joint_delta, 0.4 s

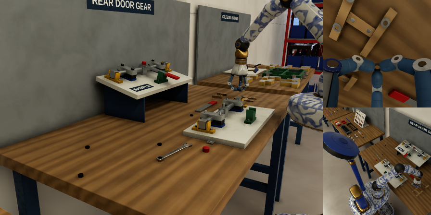R joints 25 40 2 97 -1 42 -116, 515 -196 58, 1 0 -100, -7 100 0, 10, tips 0 -13 133, 12 6 132, -11 6 133. Torso joints 579. Base. Camera 87 1317 376, 50 -82 -26, -85 -52 0

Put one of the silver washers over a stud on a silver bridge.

R437434559593456478457490t500503498i496497497m505497497 B500500500
